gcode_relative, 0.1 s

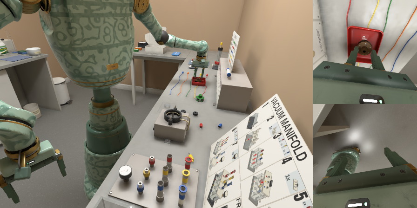R 375 -407 837, 0 0 -100, 0 -100 0, 110. L 193 685 857, 0 1 -100, -88 -47 -1, 37. Base. Camera 831 -400 1282, -62 62 -48, 70 71 2

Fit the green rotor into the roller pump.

T2 G91 G1 X9.8 Y-13.5 Z2.1 A0.1 B0.1 C-0.6 S42.5
